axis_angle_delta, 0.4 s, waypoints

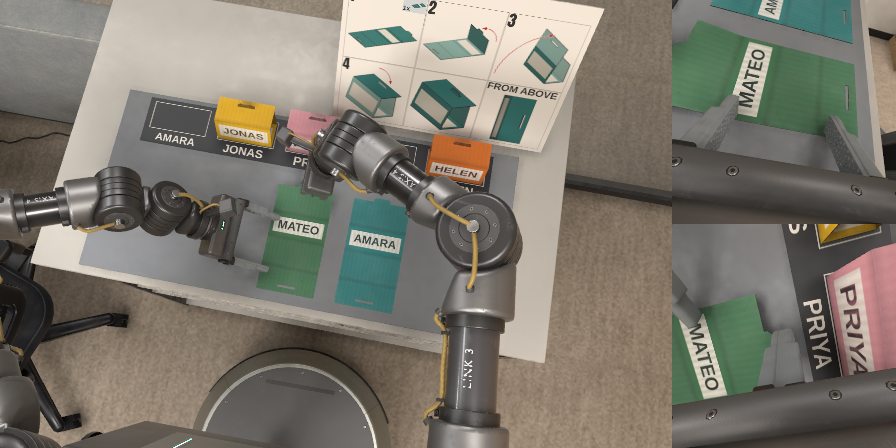R 596 22 804, 1 34 -94, 100 -2 0, 0. L 459 75 800, -2 -78 -63, -100 2 0, 90. Base. Camera 269 -106 1879, 22 5 -97, 17 -99 -1

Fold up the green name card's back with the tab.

right position: -0.8 0.1 1.2
left position: -0.1 0.1 -0.6; rotation: 0.99 0.17 0.00 1.0; gripper: 5.0
base: 0.0 0.0 0.0
